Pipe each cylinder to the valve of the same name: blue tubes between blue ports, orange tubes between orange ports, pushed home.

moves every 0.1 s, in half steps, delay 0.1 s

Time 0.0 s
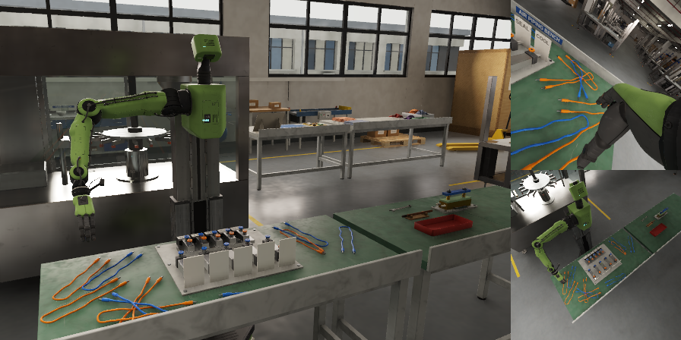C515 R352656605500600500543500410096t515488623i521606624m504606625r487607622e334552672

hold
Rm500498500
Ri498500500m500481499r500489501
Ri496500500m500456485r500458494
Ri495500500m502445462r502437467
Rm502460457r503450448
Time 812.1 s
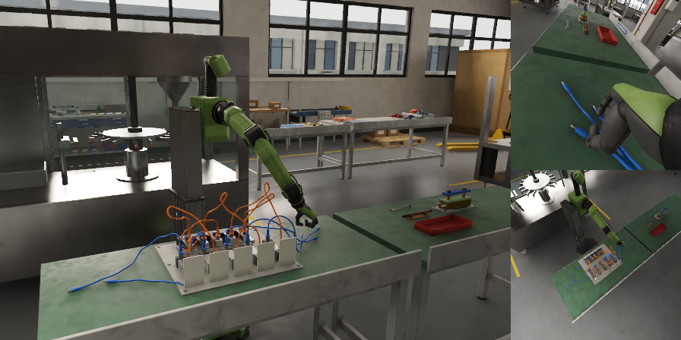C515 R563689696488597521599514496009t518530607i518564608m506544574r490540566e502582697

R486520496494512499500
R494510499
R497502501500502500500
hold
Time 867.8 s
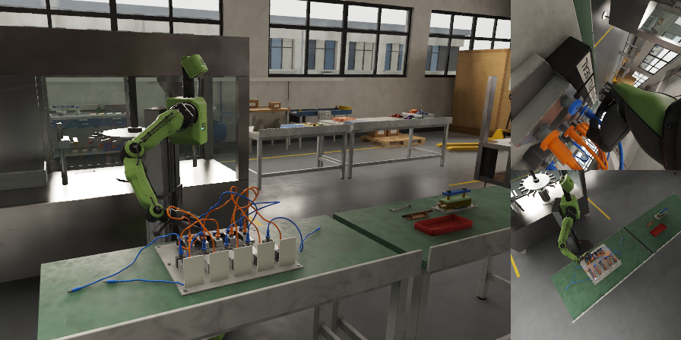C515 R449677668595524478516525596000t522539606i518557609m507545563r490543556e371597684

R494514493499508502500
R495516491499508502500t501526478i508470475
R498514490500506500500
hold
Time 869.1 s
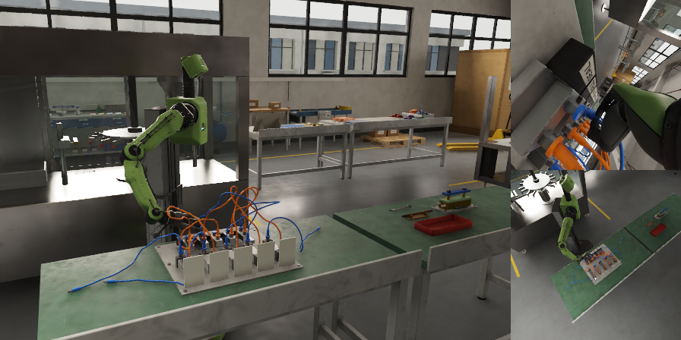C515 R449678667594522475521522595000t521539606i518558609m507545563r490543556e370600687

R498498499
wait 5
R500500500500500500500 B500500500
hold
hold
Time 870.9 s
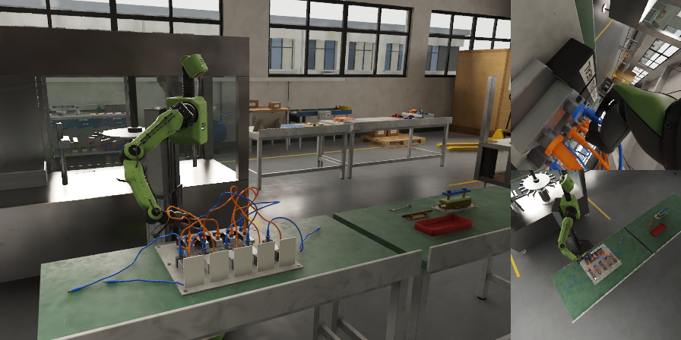C515 R448678667594522474521523595008t521531606i517565608m507544565r490542558e370600687

Rt497497500i500501499m500500506r500498506
Ri500499500m500500506r500499505
R495496502500498500500m500499505
R480488504503492497500r500500502
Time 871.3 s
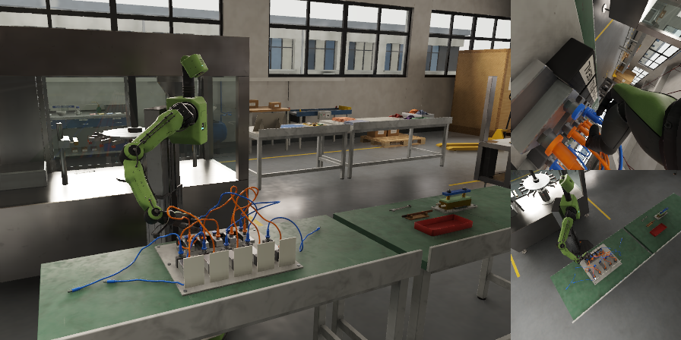C515 R448678667594522475520523595011t518529606i517566608m507544573r490540565e370600687

R468478508504484495500
R464462508505476494500
R466448507508470492500
R473440506509468491500
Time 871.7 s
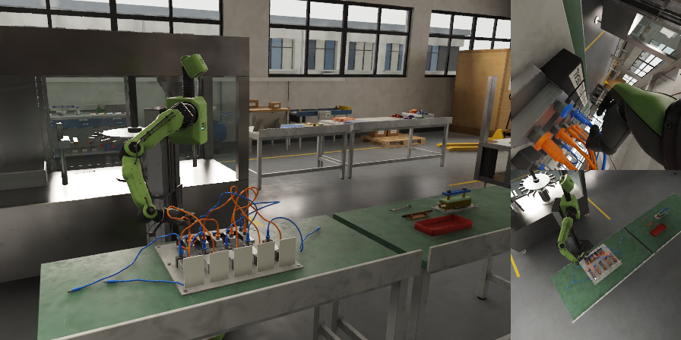C515 R441670670598519492504518598011t518529606i517566608m507543574r490540566e372594683

R480438504509468491500
R485442504509472491500
R490452502508478492500
R495464502505484494500
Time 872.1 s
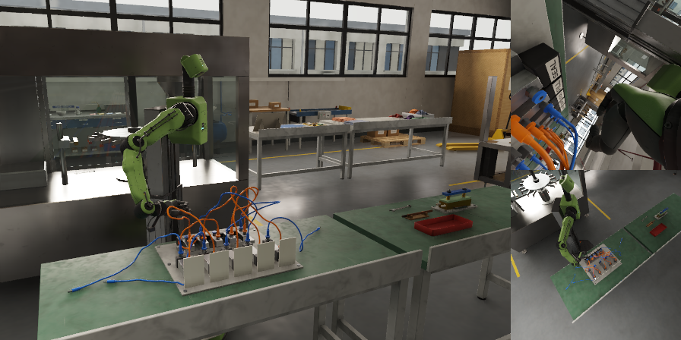C515 R437658671598512514485512598011t518529606i517566608m507543574r490540566e376588678

R497474501502488495500
R499488502
hold
hold
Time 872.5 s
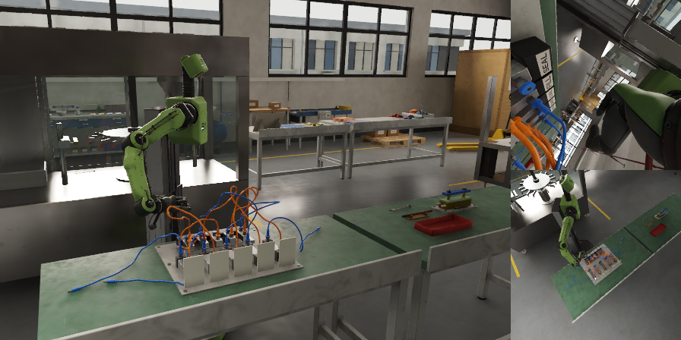C515 R437654671598510519480511597011t518529606i517566608m507543574r490540566e378586677

R499498502506500507500t500501500i500499500
R497496501511498514500t500503499i501497499
R495494502517496521500t499500500i500499500
R492494503521496527500t500505498i501495498m500500499r500500499
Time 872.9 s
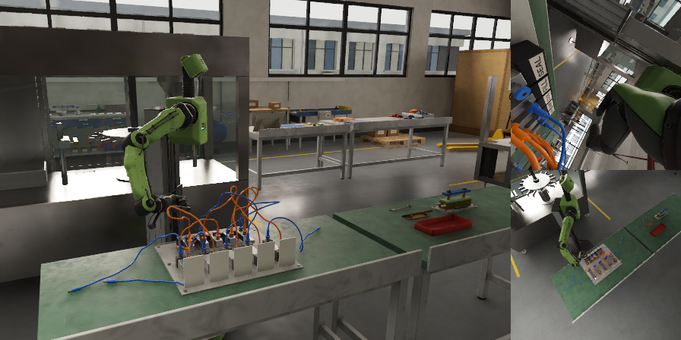C515 R436654672596518522478501597008t518530606i518564607m507543574r490540566e379585676

R489496504522498529500t500500501i500500501m500500501r500500501
R489496504522498529500t500499501m500500501r500500501
R489496506522498529500i499502501
R488496508522498529500
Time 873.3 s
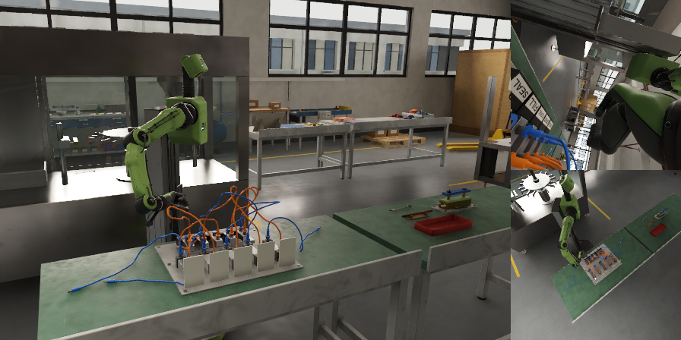C515 R434654672591533527478483596008t518531606i518563608m507543575r490540566e380583675

R488496508522500529500
R487496510522500529500
R486498511523500528500
R487498514523502528500
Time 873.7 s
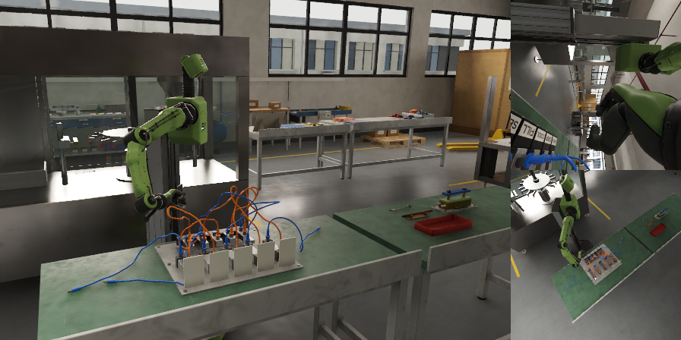C515 R430654675580548535485460590009t517530607i518564608m507543575r490540566e381581674

R486498516525502528500
R487498520525502527500
R489498524526504525500
R492500527526504525500
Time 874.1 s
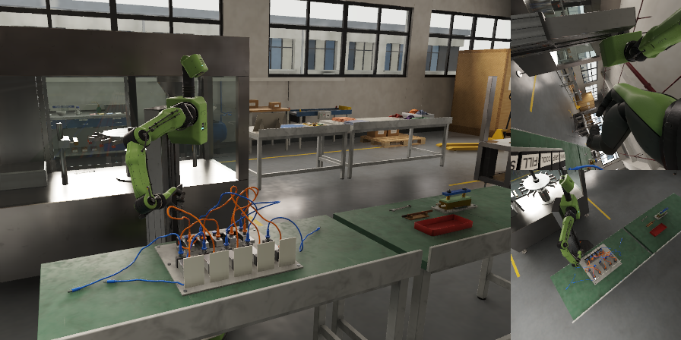C515 R427654679570556543498441581009t517530607i518564608m507543575r490540566e380581674

R495500531526504525500
R500500535527504523500
R508500541530504522500
R516500549530504520500
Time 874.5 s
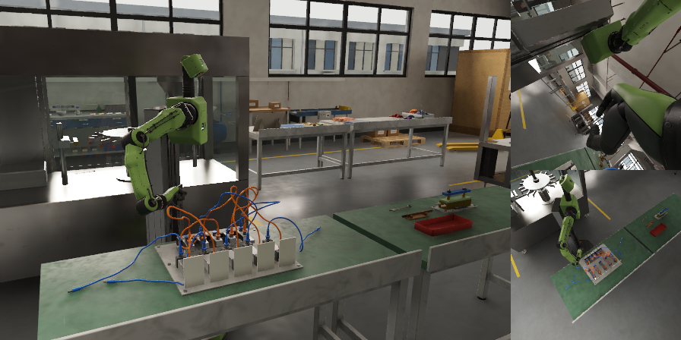C515 R427654688562558553512426566009t517530607i518564608m507543575r490540566e377584676

R529498552529504519500
R545498557528504521500
R564498562525506522500
R577496563520508520500
